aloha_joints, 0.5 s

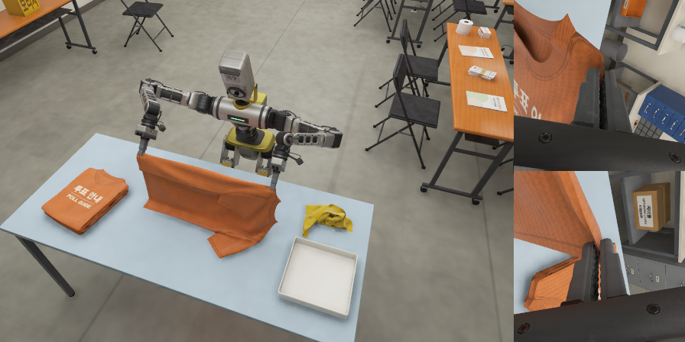R joints 141 67 -119 111 -98 65 -44, 518 -316 326, 74 0 -67, 67 0 74, 4. L joints 115 69 -87 112 75 -76 -46, 517 314 326, 75 0 -67, 67 0 75, 3. Torso joints 352. Base. Camera 1452 556 1430, -66 -22 -72, -33 95 1
[2.002, 1.204, -1.521, 1.948, 1.303, -1.320, -0.798, 0.03, 2.465, 1.166, -2.079, 1.935, -1.716, 1.136, -0.776, 0.04, 0.352, 0.000, 0.000, 0.000]

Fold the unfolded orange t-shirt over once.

[1.961, 1.107, -1.524, 1.793, 1.282, -1.272, -0.847, 0.00, 2.380, 1.067, -2.065, 1.783, -1.702, 1.064, -0.819, 0.06, 0.352, -0.037, 0.000, 0.000]
